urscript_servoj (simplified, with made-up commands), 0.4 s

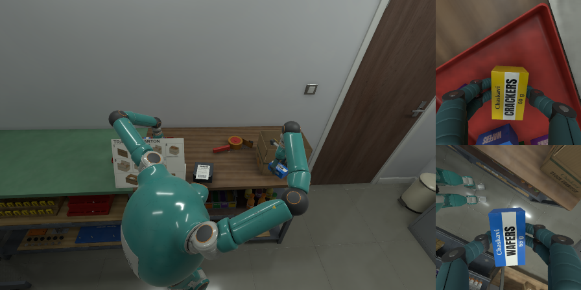R joints 116 52 -73 74 111 -107 51, 496 -149 351, -1 1 -100, 100 0 -1, 42, tips 0 -30 145, 12 29 146, -12 30 146. L joints 81 118 -112 97 110 -54 10, 238 635 32, -1 0 -100, -91 -41 1, 47, tips 0 33 146, 12 -31 147, -12 -32 146. Torso joints 483. Base. Camera -211 -533 1135, 49 58 -66, 79 -62 4
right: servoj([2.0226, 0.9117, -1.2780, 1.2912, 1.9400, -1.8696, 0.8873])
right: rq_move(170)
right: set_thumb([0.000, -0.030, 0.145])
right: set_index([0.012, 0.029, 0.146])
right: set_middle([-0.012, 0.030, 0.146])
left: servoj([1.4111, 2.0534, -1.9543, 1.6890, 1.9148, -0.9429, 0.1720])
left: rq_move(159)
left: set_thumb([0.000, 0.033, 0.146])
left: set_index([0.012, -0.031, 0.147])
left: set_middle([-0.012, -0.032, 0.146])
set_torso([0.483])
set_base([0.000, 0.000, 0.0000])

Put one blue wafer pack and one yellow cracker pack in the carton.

right: servoj([2.0234, 0.9051, -1.2797, 1.2887, 1.9398, -1.8665, 0.8904])
right: rq_move(200)
right: set_thumb([0.000, -0.020, 0.143])
right: set_index([0.012, 0.019, 0.143])
right: set_middle([-0.012, 0.021, 0.144])
left: servoj([1.4128, 2.0576, -1.9496, 1.6906, 1.9138, -0.9493, 0.1721])
left: rq_move(195)
left: set_thumb([0.000, 0.020, 0.142])
left: set_index([0.012, -0.024, 0.145])
left: set_middle([-0.012, -0.024, 0.145])
set_base([0.000, 0.000, 0.0003])
